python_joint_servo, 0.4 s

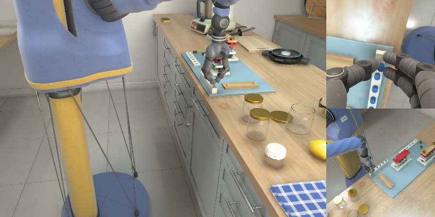R joints 116 51 -126 136 -68 -1 1, 530 -273 1004, 1 0 -100, -98 18 -1, 5, tips 0 -14 176, 15 13 177, -15 15 178. Torso joints 777. Base. Camera -206 -1273 1518, 37 79 -48, 91 -42 0
arm.servo_j([2.023, 0.887, -2.206, 2.382, -1.179, -0.013, 0.015])
arm.gripper.move(0.005)
arm.move_thumb(0.000, -0.014, 0.176)
arm.move_index(0.015, 0.013, 0.177)
arm.move_middle(-0.015, 0.015, 0.178)
torso.move(0.777)
base.move(0.000, 0.000, 0.000)

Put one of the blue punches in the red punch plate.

arm.servo_j([2.078, 0.772, -2.139, 2.321, -1.193, 0.118, 0.120])
arm.gripper.move(0.000)
arm.move_thumb(0.000, -0.010, 0.175)
arm.move_index(0.015, 0.012, 0.177)
arm.move_middle(-0.015, 0.012, 0.176)
base.move(0.000, 0.000, 0.001)
